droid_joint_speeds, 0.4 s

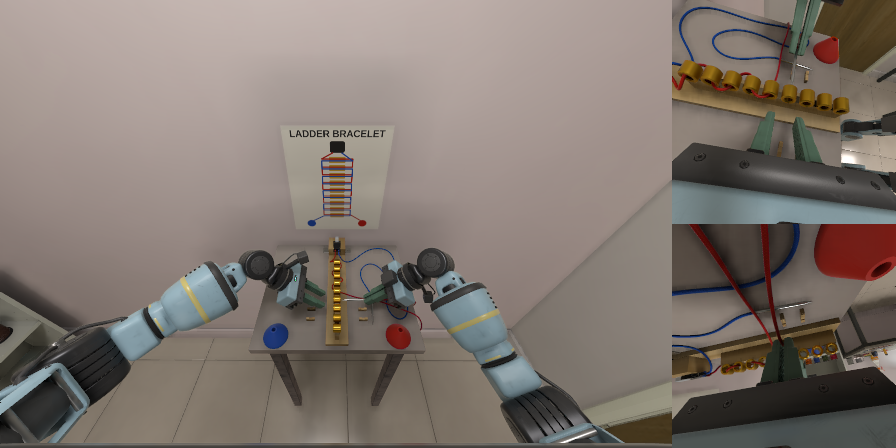R joints 41 16 -21 85 65 -88 114, 484 -93 55, -1 70 -71, -100 -1 1, 3. L joints 60 30 -62 84 88 -59 -56, 485 45 54, 0 -71 -71, -100 0 0, 26. Torso joints 488. Base. Head 0 40. Camera 137 0 621, 77 0 -64, 0 -100 0

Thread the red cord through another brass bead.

[0.03, -0.13, -0.09, -0.02, -0.10, 0.05, 0.09, 1.00, 0.01, -0.03, -0.01, 0.00, -0.02, 0.01, 0.03, 0.76, 0.000, 0.000, 0.000, 0.000, 0.00, 0.00]
